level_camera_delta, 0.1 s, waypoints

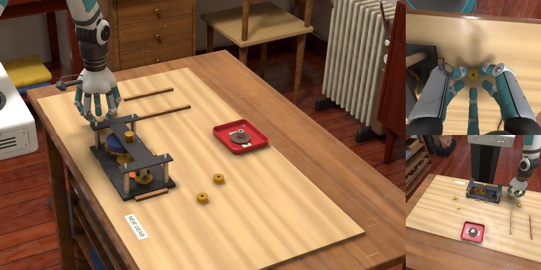R -271 934 1593, 0 100 -1, 40 1 92, 37, tips 0 -27 146, 26 -8 146, 16 22 146, -16 21 146, -25 -8 147. Base. Camera 1748, 1 53 85, 100 -1 0

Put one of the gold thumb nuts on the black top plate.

R500525500500500500499t500500499i500500500m500500500r500500500l499500499 B500500500
